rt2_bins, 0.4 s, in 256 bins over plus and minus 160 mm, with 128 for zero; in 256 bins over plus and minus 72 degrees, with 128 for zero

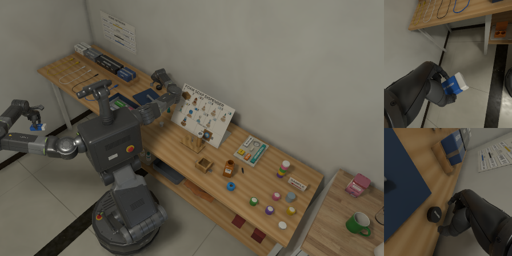R 564 -646 60, 9 -44 -89, 97 23 -1, 44, tips 15 6 124, 15 87 125, 6 43 74, -10 40 66, -22 39 59. L 503 290 137, -22 12 -97, -84 47 25, 28, tips 15 -17 124, 15 -74 125, 6 -45 63, -10 -43 56, -22 -42 51. Base. Camera -1010 319 1482, 52 -46 -72, -60 -80 8

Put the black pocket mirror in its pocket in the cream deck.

0 128 124 119 128 127 126 138 128 128 128 128 128 128 128 128 128 128 128 128 128 128 128 128 128 128 128 128 128 222 128 128 128 128 128 128 128 128 128 128 128 128 128 128 128 128 128 128
